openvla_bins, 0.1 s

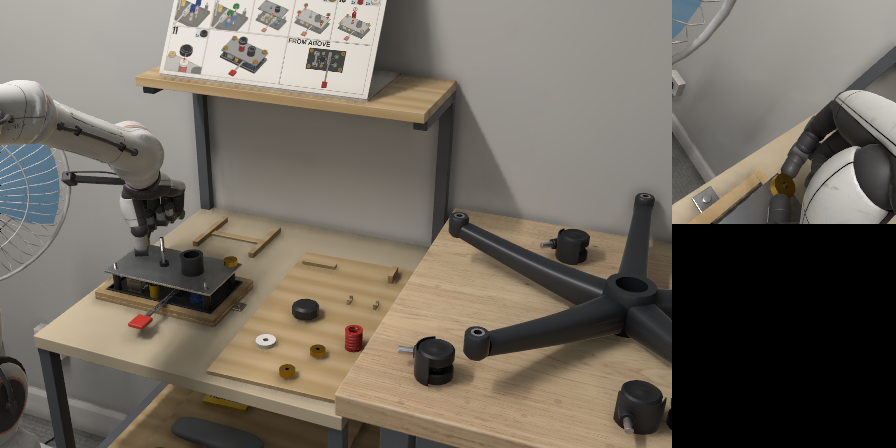R -366 43 1570, -2 88 48, -6 -48 88, 9, tips 24 44 154, 25 86 157, 9 62 95, -14 59 85, -31 57 77. Base. Camera 785, 1 -90 -44

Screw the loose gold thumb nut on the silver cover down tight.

128 128 128 128 128 128 0 128 129 128 128 128 128 128 129 127 128 129 127 128 129 127 128 128 128
